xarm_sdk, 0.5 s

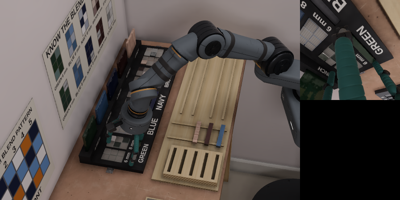R 698 75 32, 26 -7 -96, -93 27 -27, 117. Base. Camera 562 1156 1309, 3 -71 -70, -100 2 -6
arm.set_servo_cartesian([698.5, 75.4, 31.9, -164.5, 0.1, -106.2])
arm.set_gripper_position(775)
base.move(0.0, 0.0, 0.0)

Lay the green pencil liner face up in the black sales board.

arm.set_servo_cartesian([698.4, 75.4, 30.8, -164.5, 0.1, -106.2])
arm.set_gripper_position(850)
base.move(0.0, 0.1, 0.0)
